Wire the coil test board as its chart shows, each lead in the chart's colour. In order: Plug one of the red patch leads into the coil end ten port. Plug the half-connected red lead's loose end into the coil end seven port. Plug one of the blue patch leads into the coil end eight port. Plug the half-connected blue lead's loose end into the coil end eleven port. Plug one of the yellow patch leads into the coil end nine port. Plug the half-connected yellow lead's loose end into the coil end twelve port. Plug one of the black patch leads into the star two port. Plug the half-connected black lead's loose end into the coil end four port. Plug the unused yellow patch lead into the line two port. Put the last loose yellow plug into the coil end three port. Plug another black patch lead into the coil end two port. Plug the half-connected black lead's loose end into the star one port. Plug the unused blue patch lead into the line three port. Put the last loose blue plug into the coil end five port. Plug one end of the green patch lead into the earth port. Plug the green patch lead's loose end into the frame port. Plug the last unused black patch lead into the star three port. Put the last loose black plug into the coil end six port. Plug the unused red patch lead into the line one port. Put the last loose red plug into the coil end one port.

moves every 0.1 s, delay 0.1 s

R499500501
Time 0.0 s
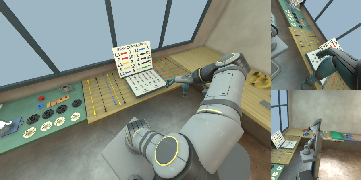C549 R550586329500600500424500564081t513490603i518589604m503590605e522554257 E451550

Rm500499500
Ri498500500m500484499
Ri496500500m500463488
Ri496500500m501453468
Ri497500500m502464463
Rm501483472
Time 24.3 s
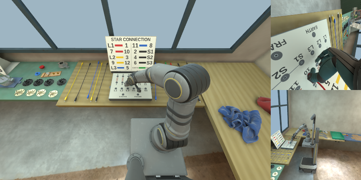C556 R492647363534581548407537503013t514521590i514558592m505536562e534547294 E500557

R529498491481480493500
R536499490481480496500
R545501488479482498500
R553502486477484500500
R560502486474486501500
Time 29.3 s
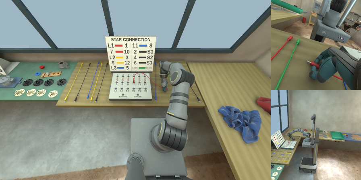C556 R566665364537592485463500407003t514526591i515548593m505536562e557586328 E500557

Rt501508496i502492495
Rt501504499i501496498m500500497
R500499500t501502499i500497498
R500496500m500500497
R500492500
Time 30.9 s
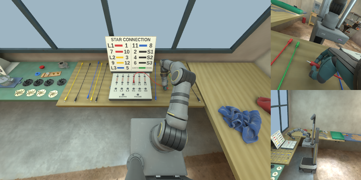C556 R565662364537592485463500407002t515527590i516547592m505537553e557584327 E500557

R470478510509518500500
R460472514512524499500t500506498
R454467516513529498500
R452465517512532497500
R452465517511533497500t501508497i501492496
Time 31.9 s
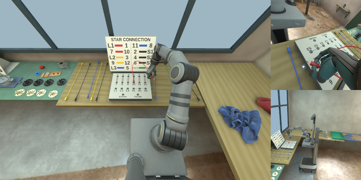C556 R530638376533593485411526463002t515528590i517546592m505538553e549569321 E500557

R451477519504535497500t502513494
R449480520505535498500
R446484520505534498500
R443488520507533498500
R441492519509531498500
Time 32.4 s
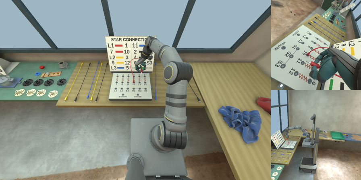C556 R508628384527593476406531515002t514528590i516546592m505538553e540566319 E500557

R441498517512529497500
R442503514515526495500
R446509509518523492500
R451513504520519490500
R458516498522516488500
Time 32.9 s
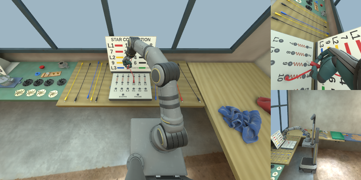C556 R482628390524595482424530557002t514528590i516546592m505538553e527565316 E500557

R465517493522512487500
R472518489521510487500
R478518486520509486500
R482519483520508486500t503512494i502489493
R484520480519508486500t503513494i502488493
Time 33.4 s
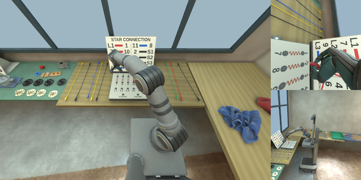C556 R467635388540592505442521579002t514528590i516546592m505538553e511563306 E500557

R485521478519508487500t503513493i502487492
R487521478518509488500t502512494i502489493
R488520479516509489500t501507497i501493496
R490517482514508491500t501506498i500494497
R493512487510505494500
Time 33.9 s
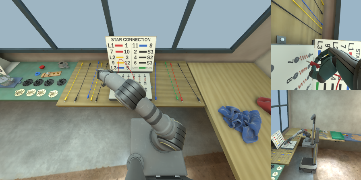C556 R462644380558578523455507589002t515528590i516546592m505538553e495568294 E500557

R496508492507503496500
R499504496
hold
hold
R501499500
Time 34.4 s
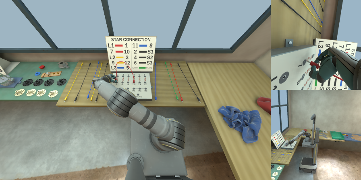C556 R460647376564572528460500592002t515527590i515547592m505538553e489573290 E500557

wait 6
R505501503
R509503505
R509504505
R506504503
R503504501
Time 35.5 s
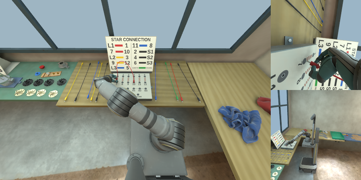C556 R462648377564572528460500592002t515527590i515547592m505538553e489572290 E500557

R502504501
R501504500
R500503500
R498503498
R495502497t501507497i502492495
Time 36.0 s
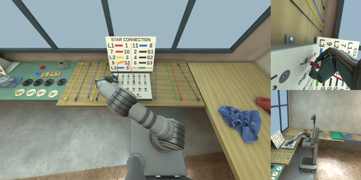C556 R462650378564572528460500592002t515527590i515547592m505538553e489573291 E500557

R494502496t501509496i502491494
R493503496t502510496i502489493
Rt502511495i502488492
Rt502512494i502487491
Rt503513494
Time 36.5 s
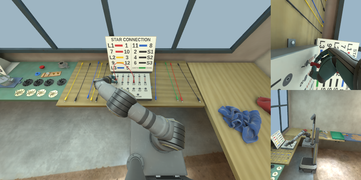C556 R460650376564572528460500592002t514528590i516546592m505538553e488574291 E500557

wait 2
R500501499
R499500499
R498501499
hold
R500502499
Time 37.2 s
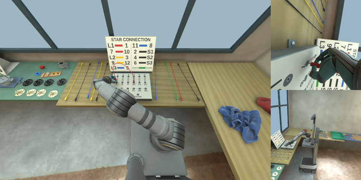C556 R459650376564572528460500592002t514528590i516546592m505538552e488574290 E500557

R502503498
R501503498
R500503499
hold
hold
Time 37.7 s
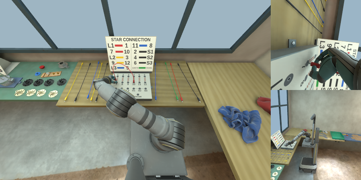C556 R459650376564572528460500592002t514528590i516547592m505538552e488574290 E500557

hold
R500501499
R500500499
R500495499
R500493499
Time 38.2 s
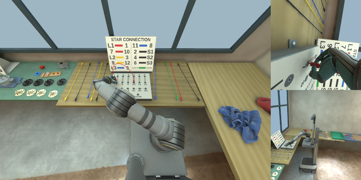C556 R460650376564572528460500592002t515528590i516547592m505538552e488574290 E500557

R500492500t502514493i503486491
R500493500
Rt501510495i502489494
Rt500506498i501493497
hold
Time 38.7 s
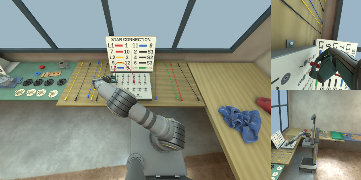C556 R459648376564572528460500592002t515528590i516546592m505538552e489573290 E500557

hold
R504501502t501507497
R506501503
R506502504
R504502503
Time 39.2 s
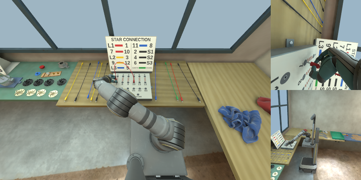C556 R460648376564572527460500592002t515527590i515547592m505538552e489573290 E500557

R503503501
R502503500
R501504500
R500504500
R499503499
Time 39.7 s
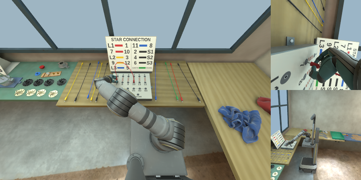C556 R461649377564572528460500592002t515527590i515547592m505538552e489573291 E500557

R498503499t501508497i502491495
R498503498t502509496i502490494
R498503498t502511495i502488492
Rt502512494i502487491
Rt502513494i501486491
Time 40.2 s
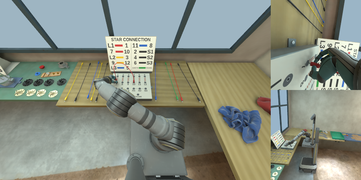C556 R460650377564572528460500592002t514528590i517547592m505538552e488574290 E500557

Rt503514493i502485490
hold
hold
R500504499t503516492i504484489
R499507498t503519489i504482486
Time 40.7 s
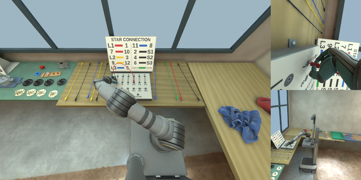C556 R460650376564572528460500592002t515528590i515546592m505538552e488574290 E500557

R499511498
R498511500i505481486
R498510498
R498509496
R500506495
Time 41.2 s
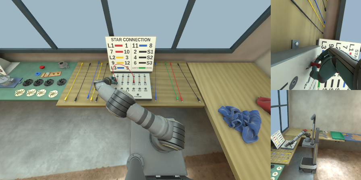C556 R459653376564572528460500592001t513528590i515547592m505538552e487576291 E500557

R502507496
R503508497
R503508499
R502509499
R500509499
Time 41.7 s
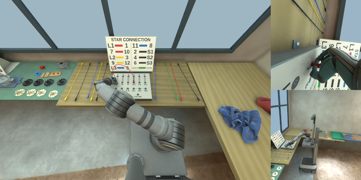C556 R460654376564572528460499592001t513529590i515547593m505538552e487576290 E500557

hold
hold
hold
R500505498
R500502498
R500500499
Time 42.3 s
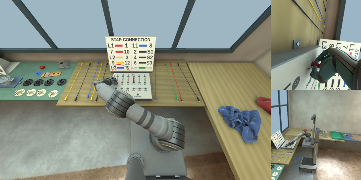C556 R459654376564572528460499592001t512529589i515547593m505538552e486576291 E500557

R500499499
hold
hold
hold
R500499498t502510495i502489493
Rt499500500i500499500
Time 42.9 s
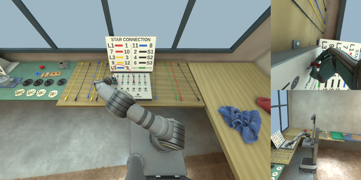C556 R460653376564572528460500592001t513529590i515547593m505538552e487576290 E500557

R499499498t500499500i500501500
R498499498t500498500
R499498499t500498500i499501499
R500497499t500497500i499502499
R499496499t500492500i499510498m500499503
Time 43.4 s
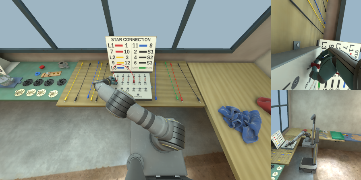C556 R459653375564572527460500592005t513527590i515550593m505538552e487576290 E500557

R497495499t501494501i499510498m500498506
R494492498t501497500i499506499m500498506
R491488497i500501500m500499506
R489484496497498501500m500500504
R489481495493495503500i500499500m500501503
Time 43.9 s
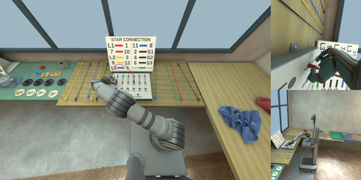C556 R456650374564572528460500592013t514521590i514559592m505536560e487575290 E500557

R492480496488491505500
R495480498485487507500
R498482498482483509500m500500501
R500484498480481512500
R501485495480481515500
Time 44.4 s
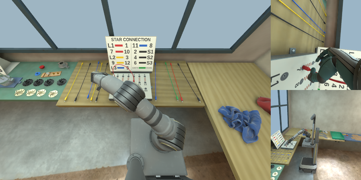C556 R453642372553582522444514582013t514521590i514558592m505537562e495567293 E500557

R503486492480483517500
R504486486481485519500
R505485481481487521500
R504484475481488521500
R504483470481489521500
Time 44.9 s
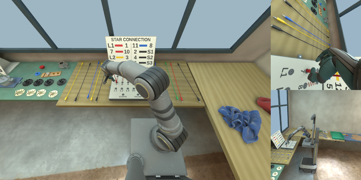C556 R453637366526597505422517561013t514521590i514558592m505537562e513556299 E500557

R502483466481488520500
R501483465483488520500
R499484468485489518500
R498486473488491516500
R499490480492493511500
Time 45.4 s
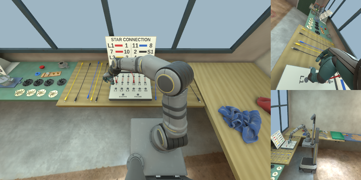C556 R452629352499599483410506543013t514521590i514558592m505537562e529552300 E500557

R499494487495495508500
R500497494
hold
R501499500
hold
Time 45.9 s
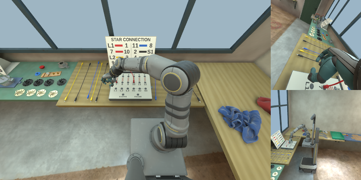C556 R451627347491597477407500538013t514521590i514558592m505537563e533551301 E500557

hold
B500503500
B500510500
B500521500
B500532500
B500543500
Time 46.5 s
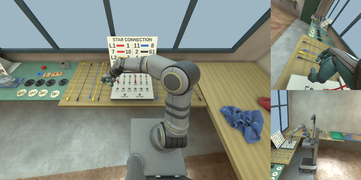C556 R451627347491597477407500538013t514521590i514558592m505537563e534551301 E500557

B500551500
B500559500
B501564500
B501568500
B500570500
